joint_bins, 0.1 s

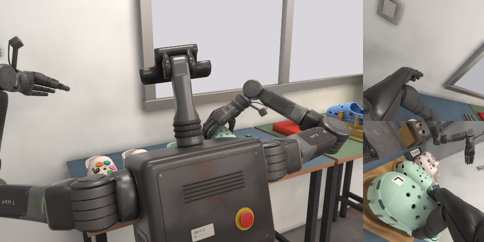R joints 91 81 -50 111 120 -76 -66, 464 -313 122, 41 2 -91, -1 100 2, 80, tips 15 0 124, 21 94 125, 4 97 125, -12 98 122, -28 93 108. L joints 91 47 -14 99 82 -82 76, 565 230 359, 21 -90 -38, -98 -21 -3, 96, tips 15 12 123, 21 -106 124, 4 -106 125, -13 -107 122, -28 -104 102. Torso joints 121. Base. Camera -500 295 509, 87 -41 -27, -43 -90 -3

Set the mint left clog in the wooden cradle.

126 129 127 129 128 130 127 172 128 128 128 128 128 128 128 128 128 128 128 128 128 128 128 128 128 128 128 128 128 128 255 128 128 128 128 128 128 128 128 128 128 128 128 128 128 128 128 128 128 128
